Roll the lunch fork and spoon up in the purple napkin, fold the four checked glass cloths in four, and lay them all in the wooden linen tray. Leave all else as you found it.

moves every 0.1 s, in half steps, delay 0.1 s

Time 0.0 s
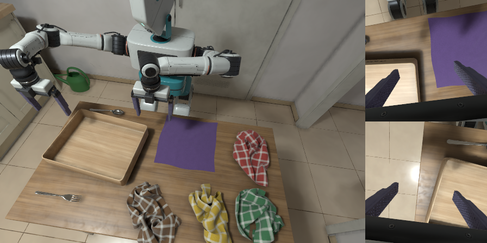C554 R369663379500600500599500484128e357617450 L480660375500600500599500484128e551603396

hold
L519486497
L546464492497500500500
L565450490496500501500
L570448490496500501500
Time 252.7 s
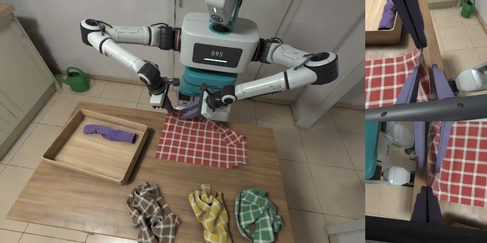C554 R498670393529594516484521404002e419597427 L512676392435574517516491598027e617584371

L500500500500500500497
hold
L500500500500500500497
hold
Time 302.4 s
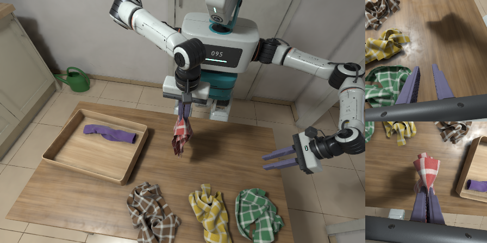C554 R507629347501600501402500519004e460565405 L590659323443582509516500599029e660601385

R441496495
R439496494500502500500
R438498495500502500500
R438498495
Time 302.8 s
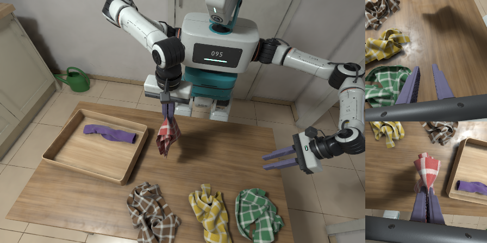C554 R494628345500600501402500520004e453566409 L590659323443582509516500599029e660601385

R441498495
R441498495500502500500
R439498494
R439498494501502502500
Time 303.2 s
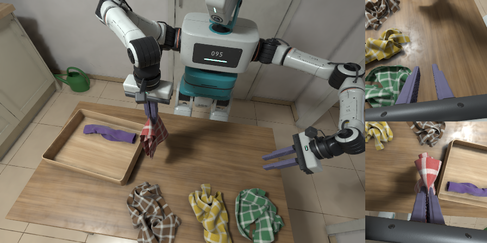C554 R480627344500600501402500521004e447569411 L590659323443582509516500599029e660601385

R439498497
R439498497498502501500e482504513
R439498497e483504514
R441498498500502500500e485506510
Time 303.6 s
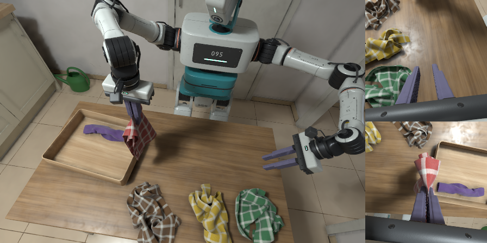C554 R467627343500600501403500522004e442570414 L590659323443582509516500599029e660601385

R441500498
R439502499
R440502501
R440502501
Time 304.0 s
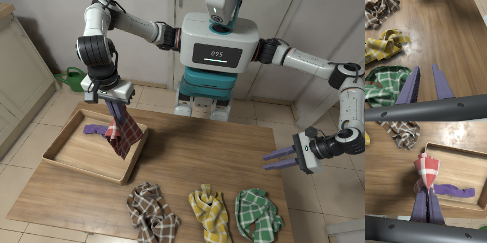C554 R455627343500600501403500523004e440572415 L590659323443582509516500599029e660601385

R439502502
R439502502498502501500
R439502502
R440504504
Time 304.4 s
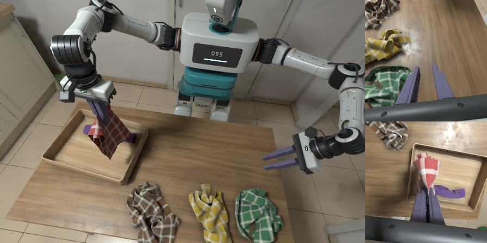C554 R440628343500600500403500524004e435576417 L590659323443582509516500599029e660601385

R440504504501502502500
R440504504
R439502502
R439502502
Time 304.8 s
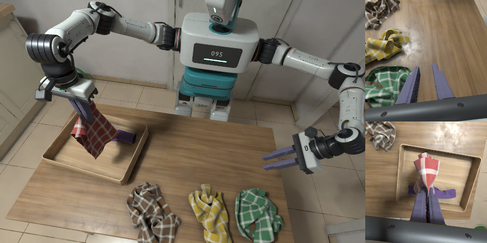C554 R428628344500600501403500524004e434578416 L590659323443582509516500599029e660601385

R440504504
R444502503
R466500500
hold
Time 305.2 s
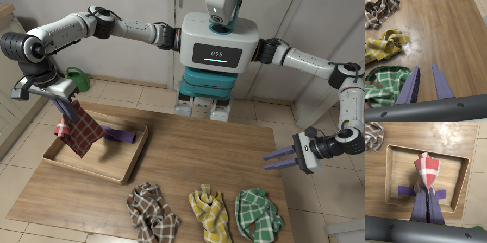C554 R414629345500600501403500525004e434581414 L590659323443582509516500599029e660601385

R500500500
hold
hold
hold
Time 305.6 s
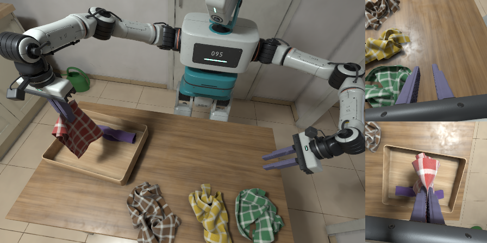C554 R413629344500600501403499524004e434581414 L590659323443582509516500599029e660601385

hold
hold
hold
hold
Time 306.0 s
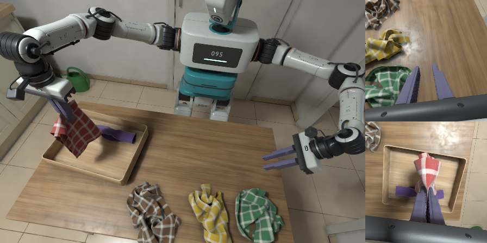C554 R413629344500600501403499524004e434581414 L590659323443582509516500599029e659601385

hold
hold
hold
hold
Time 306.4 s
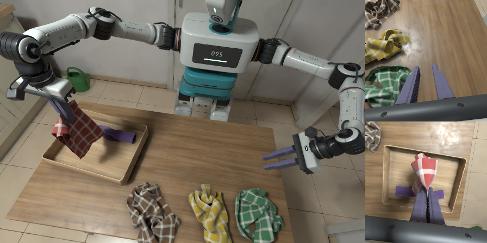C554 R413629344500600501403500524004e434581414 L590659323443582509516500599029e659601385

hold
hold
hold
hold
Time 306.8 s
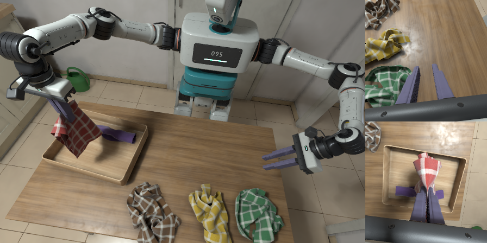C554 R413629344500600501403499524004e434581414 L590659323443582509516500599029e659601385

hold
hold
hold
hold
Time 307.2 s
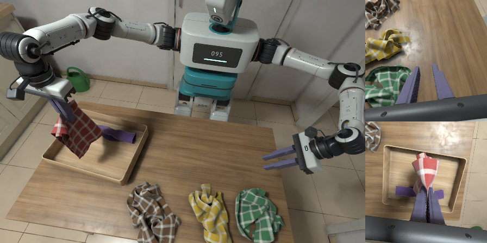C554 R413629344500600501403499524004e434581414 L590659323443582509516500599029e659601385

hold
hold
hold
hold
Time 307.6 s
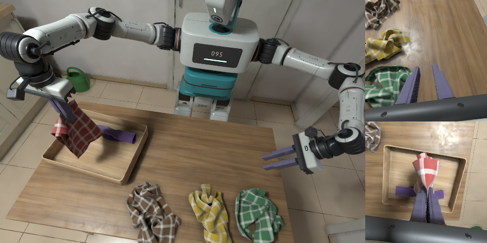C554 R413629344500600501403499524004e434581414 L590659323443582509516500599029e659601385

hold
hold
hold
hold
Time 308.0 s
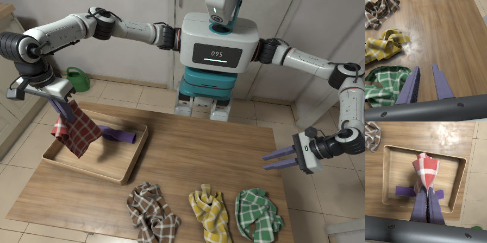C554 R413629344500600501403499524004e434581414 L590659323443582509516500599029e659601385

hold
hold
hold
hold
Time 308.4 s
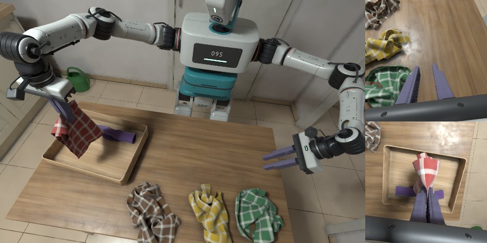C554 R413629344500600501403499524004e434581414 L590659323443582509516500599029e659601385

hold
hold
hold
hold
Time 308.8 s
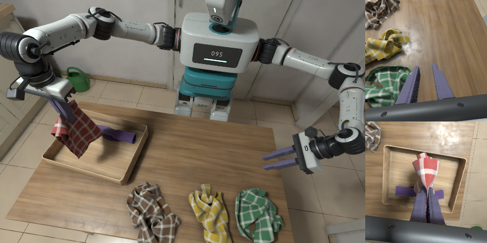C554 R413629344500600501403499524004e434581414 L590659323443582509516500599029e659601385

hold
R486506502501500502500
R471512506502500506500
R467516507502500509500
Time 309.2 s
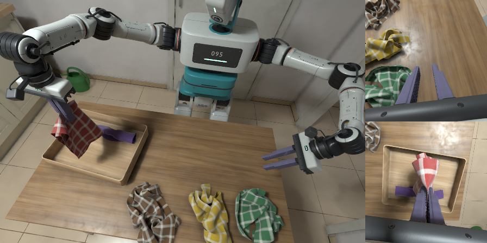C554 R411630345499600501403498524004e434581413 L590659323443582509516500599029e660601385

R465514506502500509500
R465514506501500507500
R467514507502500509500
R467514507502500509500
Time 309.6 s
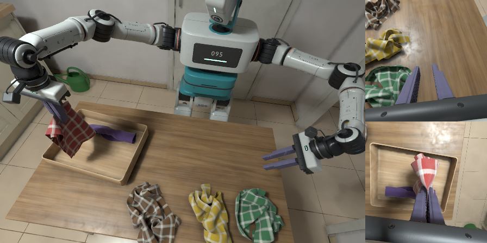C554 R404633346493600503403492524004e433583414 L590659323443582509516500599029e660601385

R467516507502500509500
R468518506501500507500
R471520506501500507500
R474522506501500507500
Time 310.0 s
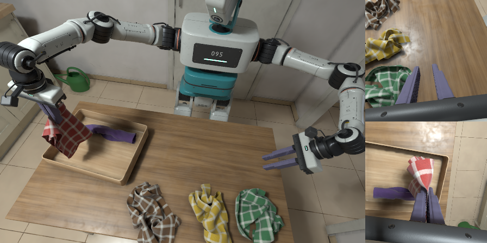C554 R397637348487599504404487524004e432585414 L590659323443582509516500599029e659601385

R478524505502500506500e487520503
R478526505501500504500
R478528505501500504500
R483528504500500506500
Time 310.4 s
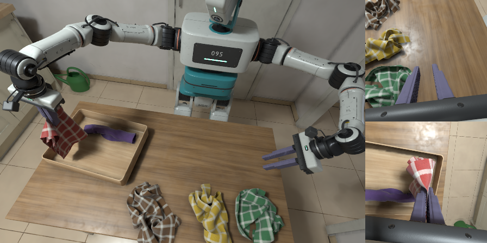C554 R392643349483598505404482524004e429588415 L590659323443582509516500599029e660601385

R487526503501500507500
R496526501
R506526500501500504500
R513524497502500506500e493514504
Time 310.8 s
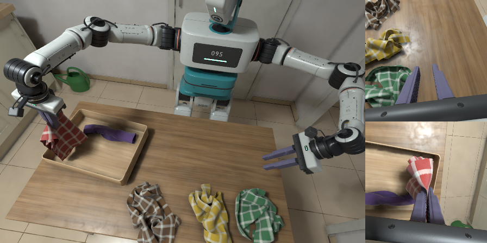C554 R390648350480598506405479524004e427590416 L590659323443582509516500599029e660601385

R519522494501500504500
R522522495501500504500
R523520493501500504500
R526518494502500506500
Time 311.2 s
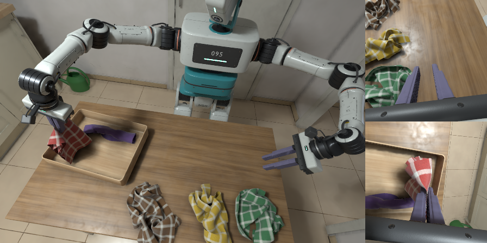C554 R394654348475597507406474523004e426592417 L590659323443582509516500599029e660601385

R528516492501500507500
R529514491501500507500
R530512493502500506500
R529514494502500506500
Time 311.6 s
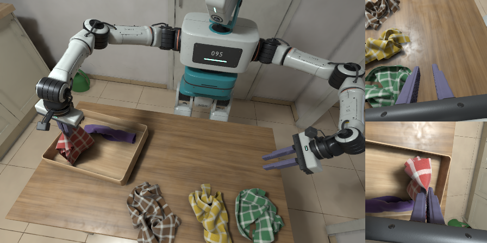C554 R400657347470595508408469523004e427592416 L590659323443582509516500599029e659601385

R529516494502500506500
R528518492502500506500
R526518494502500509500
R525518495502500509500
